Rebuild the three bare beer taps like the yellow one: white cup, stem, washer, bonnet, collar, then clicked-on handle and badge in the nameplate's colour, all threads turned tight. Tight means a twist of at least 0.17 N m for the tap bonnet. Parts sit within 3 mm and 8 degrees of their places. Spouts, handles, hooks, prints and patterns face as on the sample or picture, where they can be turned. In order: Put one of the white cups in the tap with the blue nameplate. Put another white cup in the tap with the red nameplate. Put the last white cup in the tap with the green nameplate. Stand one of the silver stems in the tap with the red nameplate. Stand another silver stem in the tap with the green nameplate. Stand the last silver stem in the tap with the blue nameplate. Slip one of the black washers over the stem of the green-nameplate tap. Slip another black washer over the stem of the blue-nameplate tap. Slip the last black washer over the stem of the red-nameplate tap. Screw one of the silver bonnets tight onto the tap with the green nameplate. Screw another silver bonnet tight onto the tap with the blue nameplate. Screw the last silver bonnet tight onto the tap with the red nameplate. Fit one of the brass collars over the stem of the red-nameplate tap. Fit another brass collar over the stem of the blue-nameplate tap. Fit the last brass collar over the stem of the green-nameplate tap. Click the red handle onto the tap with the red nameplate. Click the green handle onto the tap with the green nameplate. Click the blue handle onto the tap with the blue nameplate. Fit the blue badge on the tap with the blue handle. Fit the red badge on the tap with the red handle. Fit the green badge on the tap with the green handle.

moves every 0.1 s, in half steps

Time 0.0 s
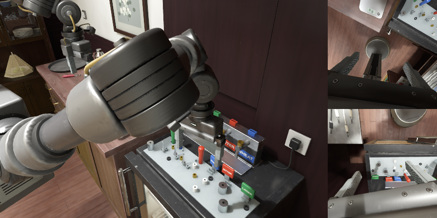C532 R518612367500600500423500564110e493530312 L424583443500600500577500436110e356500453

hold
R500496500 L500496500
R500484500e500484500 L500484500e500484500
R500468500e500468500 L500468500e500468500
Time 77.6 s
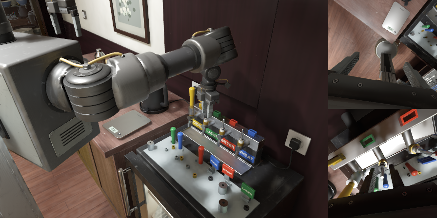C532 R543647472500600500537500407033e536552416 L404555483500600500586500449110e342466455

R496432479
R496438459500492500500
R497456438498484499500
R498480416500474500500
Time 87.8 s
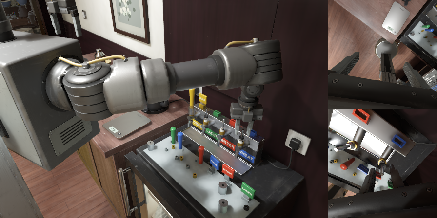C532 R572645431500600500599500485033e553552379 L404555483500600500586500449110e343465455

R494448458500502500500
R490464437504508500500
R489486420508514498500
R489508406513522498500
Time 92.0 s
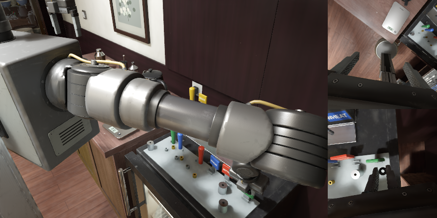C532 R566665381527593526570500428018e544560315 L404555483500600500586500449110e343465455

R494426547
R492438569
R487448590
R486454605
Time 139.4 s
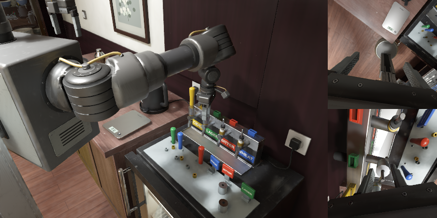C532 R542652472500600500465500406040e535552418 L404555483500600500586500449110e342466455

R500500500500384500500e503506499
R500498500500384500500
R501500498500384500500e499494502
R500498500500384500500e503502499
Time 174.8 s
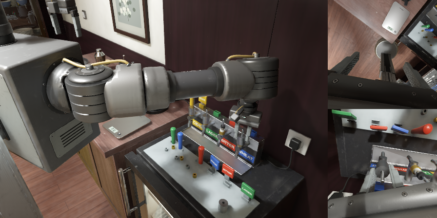C532 R572652432500600500421500561032e553561379 L404555483500600500586500449110e342467455

R500498500500582500500
R500496500500554500500
R500496500500540500500
R500496500500538500500
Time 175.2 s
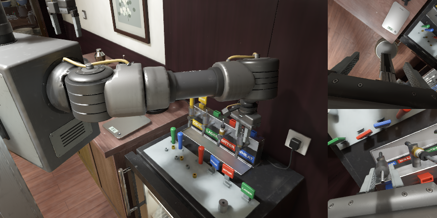C532 R572652432500600500456500590032e553561379 L404555483500600500586500449110e342466455

R500496500500538500500
R500496500500534500500
R500496500500522500500
hold
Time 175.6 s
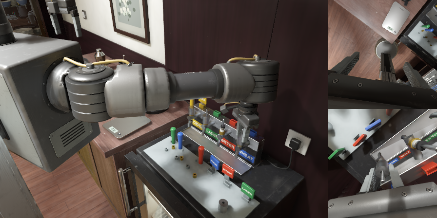C532 R572652432500600500478500598032e553562379 L404555483500600500586500449110e342466455

hold
R500496500500500500510
R500496500500500500508
hold
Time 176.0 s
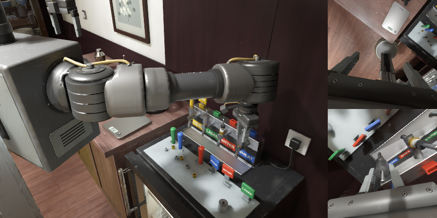C532 R572652432500600500479500598041e553562378 L404555483500600500586500449110e342466455

hold
R498502499500492500500
R498502499500454500500e501488503
R500500500500414500500
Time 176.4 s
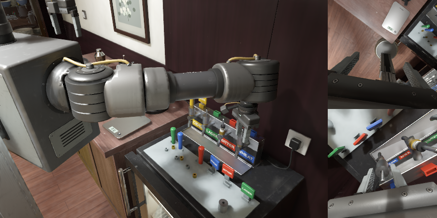C532 R572652432500600500467500594040e553561379 L404555483500600500586500449110e342466455

R499498502500392500500
R498500499500388500500
R498500499500388500500e500484504
R500498500501390498500
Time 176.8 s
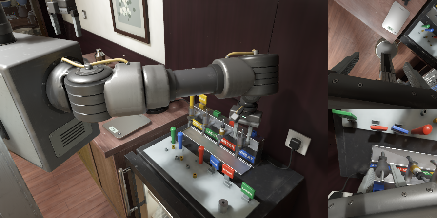C532 R572652432500600500410500543040e553558379 L404555483500600500586500449110e342466455

R500500500501388498500
R500500500500388500500e500480507
R500500500498390499500
R500498500498388499500
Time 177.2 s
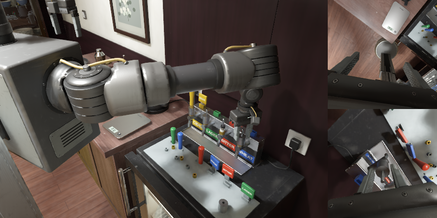C532 R572652432500600500406500465040e553554381 L404555483500600500586500449110e342467455

R500498500500388500500
R500500500500388500500
R500500500501390498500e502498497
R498500499500390500500
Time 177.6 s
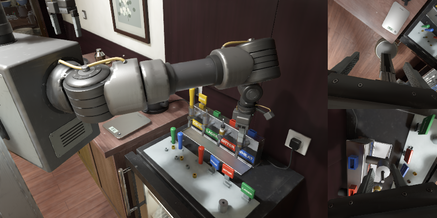C532 R572652432500600500461500408040e552552382 L404555483500600500586500449110e342466455

R499500497500388500500e502502497
R500500500500388500500 Le499504497
R500500500500388500500e501502498
R500498500501390498500
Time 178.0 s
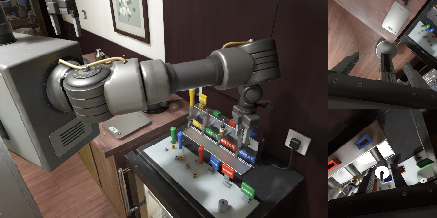C532 R572652432500600500539500408040e552553382 L404555483500600500586500449110e342467455

R500496500501388498500e500506496
R500500500500388500500
R500502500500390500500e499506502
R499500502500388500500
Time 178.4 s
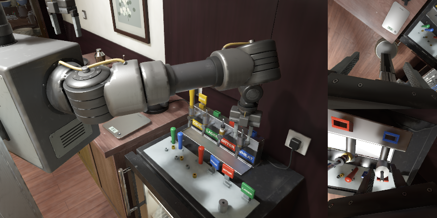C532 R572652432500600500594500465040e552553381 L404555483500600500586500449110e342467454

R498500499498388499500e503500499
R500498500501388498500
R501500498500388500500e501502498
R500500500500396500500
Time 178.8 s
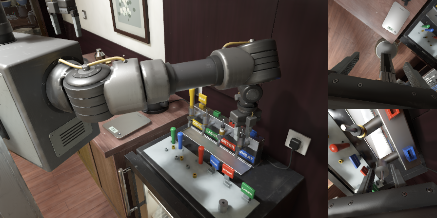C532 R572652432500600500590500543040e552553381 L404555483500600500586500449110e342466455

R500500500500434500500
R500498500500474500500
hold
hold
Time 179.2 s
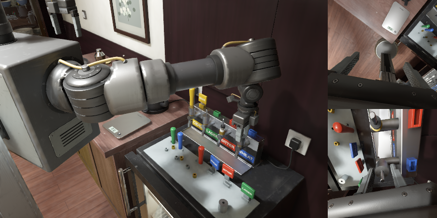C532 R572652432500600500573500568040e552552382 L404555483500600500586500449110e342466455

R500500500500502500488
hold
hold
hold
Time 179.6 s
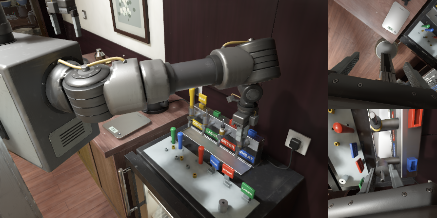C532 R572652432500600500574500568032e552552382 L404555483500600500586500449110e342466455

hold
R500500500500508500500
R500500500500546500500
R500500500500588500500
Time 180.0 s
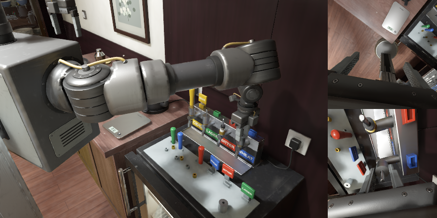C532 R572652432500600500587500550032e552553381 L404555483500600500586500449110e342466455

R500500500500610500500
R500500500500616500500
R500500500500616500500
R502500501500612500500
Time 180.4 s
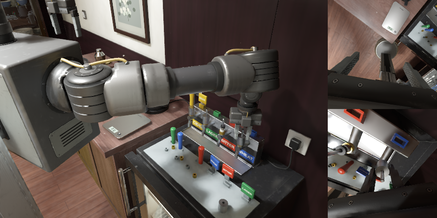C532 R572652432500600500596500471032e553557380 L404555483500600500586500449110e342466455

R502500501500586500500
R502500501500558500500
R502500501500542500500
R502500501500538500500
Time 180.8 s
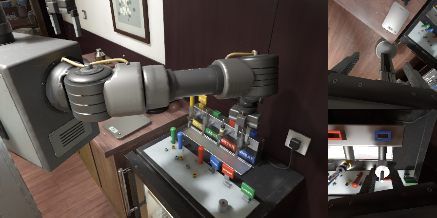C532 R572652432500600500575500433032e553559379 L404555483500600500586500449110e342466455

R502500501500538500500
R502500501500544500500
R502500501500570500500
R502500501500596500500e498500499
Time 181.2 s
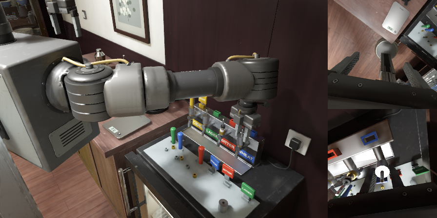C532 R572652432500600500540500408032e553561379 L404555483500600500586500449110e342466455

R502500501500612500500e499496502
R502498501500608500500
R502498501500576500500
R502498501500540500500e498494499
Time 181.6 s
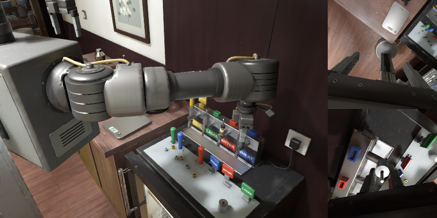C532 R572652432500600500478500403032e553562379 L404555483500600500586500449110e342466455

R502498501500522500500
R502498501500518500500
R500500500500494500500
hold
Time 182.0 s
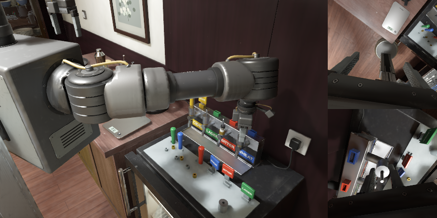C532 R572652432500600500474500404032e553561379 L404555483500600500586500449110e342467454

hold
hold
hold
R500500500500510500500
R500500500500520500500
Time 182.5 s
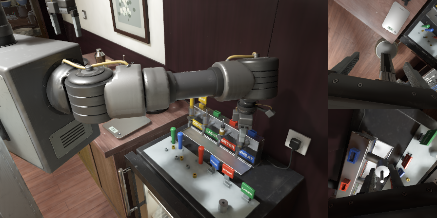C532 R572652432500600500472500404032e553561379 L404555483500600500586500449110e342467454

R500500500500526500500e499492502
R500500500500528500500
R500500500500528500500
R500500500500528500500
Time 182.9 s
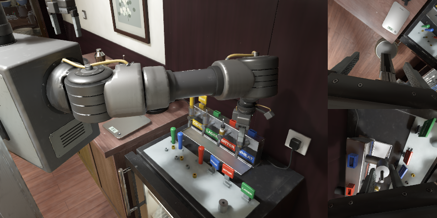C532 R572652432500600500455500411032e553560379 L404555483500600500586500449110e342467455

R500500500500528500500
R500500500500526500500
R500500500500516500500
hold
